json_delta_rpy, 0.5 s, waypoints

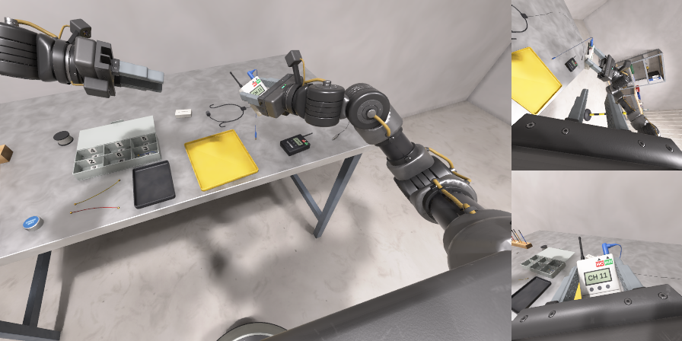R 654 -176 1099, 86 46 -23, 50 -85 16, 61. L 595 44 1183, -2 -93 -37, -60 -29 75, 31. Camera 125 -22 1416, 62 -19 -76, -29 -96 0

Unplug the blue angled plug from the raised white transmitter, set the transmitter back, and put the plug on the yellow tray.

{"right": {"position": {"x": -45.6, "y": 35.0, "z": 11.2}, "rotation": {"roll": -7.7, "pitch": 0.8, "yaw": 22.0}, "grip": 0.47}, "left": {"position": {"x": 4.9, "y": -32.4, "z": -8.2}, "rotation": {"roll": 3.1, "pitch": 7.5, "yaw": 1.4}, "grip": 0.24}}
